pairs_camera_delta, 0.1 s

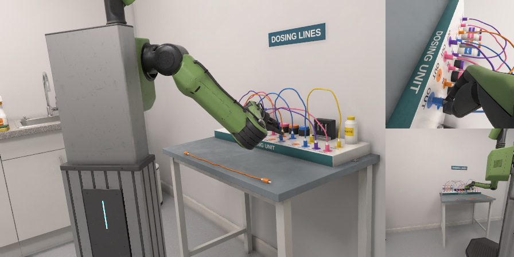R 389 17 1439, 87 47 14, -7 -18 98, 0, tips 15 39 124, 17 53 126, 6 43 72, -10 41 64. Base. Camera 1220, -9 -98 -19

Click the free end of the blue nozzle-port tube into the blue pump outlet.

position x=+4 y=+7 z=-1 rotation rx=-0.1 ry=-0.2 rz=+0.0 thumb thumb_x=+4 thumb_y=+34 thumb_z=-17 index index_x=+6 index_y=-34 index_z=-20 middle middle_x=+0 middle_y=+0 middle_z=-3 ring ring_x=+0 ring_y=+0 ring_z=-3
